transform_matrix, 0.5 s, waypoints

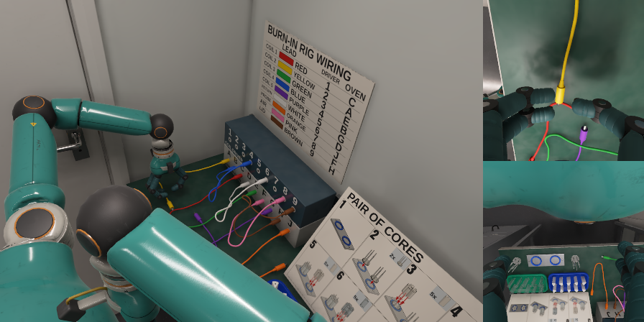R 197 -63 326, 0 0 -100, 0 100 0, 126, tips 0 -75 146, 12 74 147, -12 74 147. L 421 437 44, -2 -12 -99, 100 5 -2, 17, tips 0 18 129, 12 -17 130, -12 -17 130. Base. Camera 169 -317 840, 43 63 -64, 85 -52 6
right matrix: -1.000 0.001 0.005 0.197 0.001 1.000 0.000 -0.063 -0.005 0.000 -1.000 0.326; gripper: 0.126; thumb: 0.000 -0.075 0.146; index: 0.012 0.074 0.147; middle: -0.012 0.074 0.147
left matrix: -0.050 0.999 -0.017 0.421 0.992 0.048 -0.116 0.437 -0.115 -0.023 -0.993 0.044; gripper: 0.017; thumb: 0.000 0.018 0.129; index: 0.012 -0.017 0.130; middle: -0.012 -0.017 0.130
base: 0.000 0.000 0.000

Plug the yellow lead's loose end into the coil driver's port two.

right matrix: -1.000 0.000 0.000 0.198 0.000 1.000 0.000 -0.063 0.000 0.000 -1.000 0.327
left matrix: 0.029 0.999 -0.021 0.412 0.992 -0.031 -0.121 0.429 -0.122 -0.018 -0.992 0.034; gripper: 0.018; thumb: 0.000 0.019 0.130
